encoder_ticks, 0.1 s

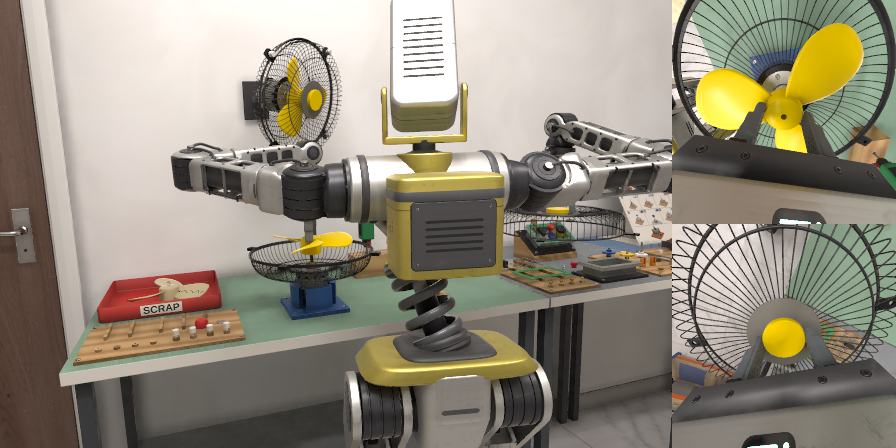R joints 145 89 -123 110 -81 110 -117, 327 -434 237, 0 0 -100, 65 76 0, 54. L joints 104 56 -92 121 102 -95 -35, 366 205 192, 0 0 -100, 98 -18 0, 51. Torso joints 378. Base. Camera -820 245 407, 98 -9 -16, -9 -99 -4
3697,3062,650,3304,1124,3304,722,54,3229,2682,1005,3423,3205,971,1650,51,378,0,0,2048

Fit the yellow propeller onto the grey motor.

3697,3063,650,3304,1123,3304,722,44,3204,2686,991,3432,3176,995,1652,41,379,0,0,2048
